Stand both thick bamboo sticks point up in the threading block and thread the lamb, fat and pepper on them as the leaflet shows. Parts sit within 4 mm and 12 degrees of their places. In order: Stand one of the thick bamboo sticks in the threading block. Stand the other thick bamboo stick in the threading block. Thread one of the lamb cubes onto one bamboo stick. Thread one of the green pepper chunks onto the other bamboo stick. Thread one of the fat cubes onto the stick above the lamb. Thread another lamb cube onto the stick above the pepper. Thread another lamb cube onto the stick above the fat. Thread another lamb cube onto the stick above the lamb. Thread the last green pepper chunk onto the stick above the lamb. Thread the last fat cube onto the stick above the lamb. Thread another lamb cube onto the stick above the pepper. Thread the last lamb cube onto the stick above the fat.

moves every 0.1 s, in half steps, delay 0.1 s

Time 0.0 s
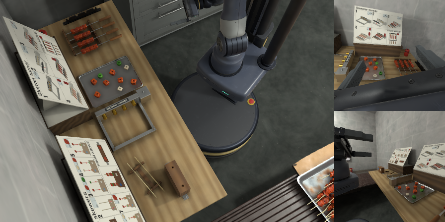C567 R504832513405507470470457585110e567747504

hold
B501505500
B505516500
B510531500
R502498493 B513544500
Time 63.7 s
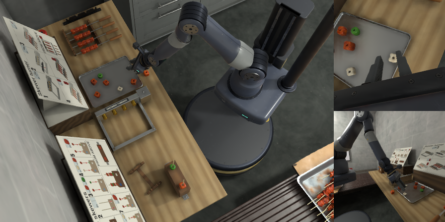C567 R460897482440576524537500593030e528775461

hold
hold
R503498497
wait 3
R503500503500494494503
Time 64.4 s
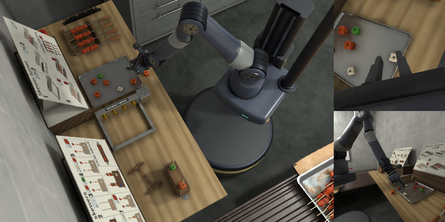C567 R460897482440576524537500593030e528774461

R504500507501486486500
R502500509503478482500
R501498507504470483500
R502500506506468485500
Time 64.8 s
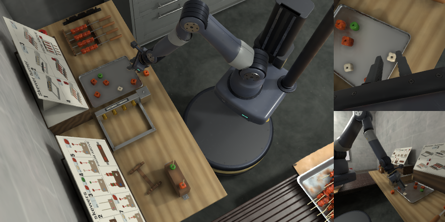C567 R460897483444581520528496596030e529774463

R504500505507468486500
R504502505504466489500
R503500503499464490500
R503500503494464492500
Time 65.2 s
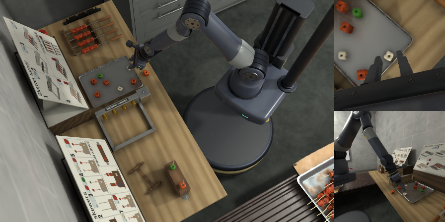C567 R461898484450586510503491600033e530773467

R501498502491464492500
R503498503489464496500
R503498503487464497500
R503498503488466502500
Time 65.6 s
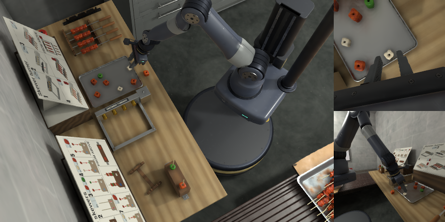C567 R461898485454588491476497597033e531775473

R505498503488466505500
R505498503489466509500
R505496503490466513500
R507498505490468516500
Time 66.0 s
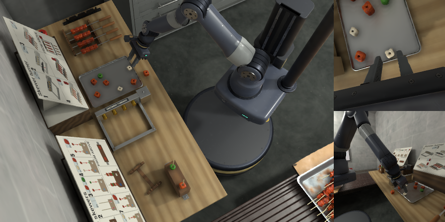C567 R462898485456586474455504589033e531778480

R505496506491470518500
R506498508493476516500
R506498508496484514500
R504498505498492507500
